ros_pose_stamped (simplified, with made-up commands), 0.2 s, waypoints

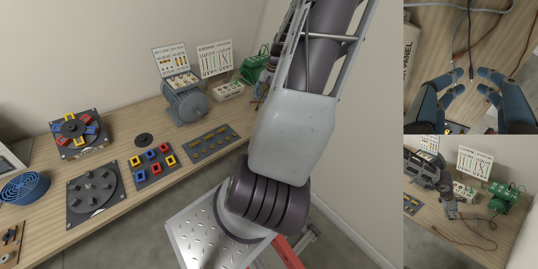R 641 -474 81, 1 -3 -100, -89 -46 0, 24, tips 19 -20 146, 18 20 146, -18 20 147, -18 -20 147. Base. Camera 293 148 525, 53 -35 -78, -55 -84 0
pose: {position: {x: 0.6413, y: -0.4742, z: 0.0810}, orientation: {x: 0.854, y: -0.519, z: 0.013, w: 0.009}}
gripper: {position: 0.0237}
thumb: {thumb_x: 0.0186, thumb_y: -0.0197, thumb_z: 0.1463}
index: {index_x: 0.0184, index_y: 0.0200, index_z: 0.1464}
middle: {middle_x: -0.0184, middle_y: 0.0198, middle_z: 0.1465}
ring: {ring_x: -0.0184, ring_y: -0.0199, ring_z: 0.1467}
base: {forward: 0.0000, left: 0.0000, turn_left: 0.000}

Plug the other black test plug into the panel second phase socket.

pose: {position: {x: 0.6431, y: -0.4769, z: 0.0400}, orientation: {x: 0.858, y: -0.513, z: 0.015, w: 0.009}}
gripper: {position: 0.0234}
thumb: {thumb_x: 0.0186, thumb_y: -0.0201, thumb_z: 0.1463}
index: {index_x: 0.0184, index_y: 0.0205, index_z: 0.1466}
middle: {middle_x: -0.0184, middle_y: 0.0194, middle_z: 0.1464}
ring: {ring_x: -0.0184, ring_y: -0.0197, ring_z: 0.1467}
base: {forward: 0.0000, left: 0.0002, turn_left: 0.000}
